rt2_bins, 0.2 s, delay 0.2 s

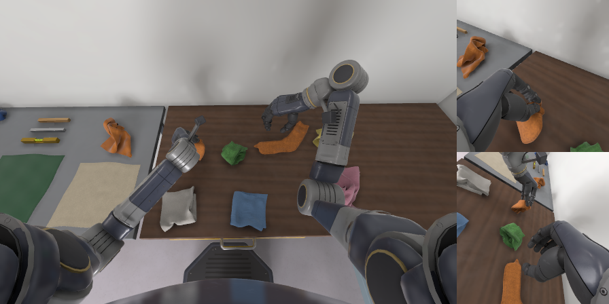R 501 -158 993, 1 6 -100, 26 96 6, 30, tips 15 24 124, 22 70 126, 4 69 125, -12 70 121, -27 72 110. L 536 127 889, 47 -37 -80, -61 -79 1, 0, tips 13 -40 124, 21 -52 126, 9 -54 127, -13 -47 122, -28 -49 109. Base. Head 0 57. Camera 103 0 1471, 54 0 -84, 0 -100 0

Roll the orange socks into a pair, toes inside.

0 128 128 128 128 128 128 174 128 128 128 128 128 128 128 128 128 128 128 128 128 128 128 124 130 123 133 133 128 255 128 128 128 128 128 128 128 128 128 128 128 128 128 128 128 128 128 128 128 128
